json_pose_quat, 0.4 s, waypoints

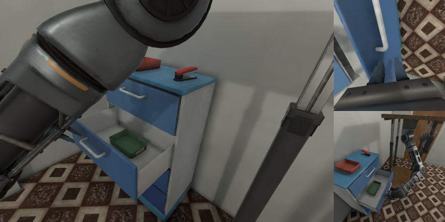R 815 -51 637, 1 -59 -81, 1 81 -59, 29. Camera 150 164 1102, 51 -73 -45, -79 -61 9
{"arm": {"position": [0.815, -0.051, 0.637], "rotation": [0.006, 0.005, 0.951, -0.309], "gripper": 0.029}}

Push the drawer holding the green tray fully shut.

{"arm": {"position": [0.814, -0.102, 0.637], "rotation": [0.005, 0.003, 0.954, -0.301]}}
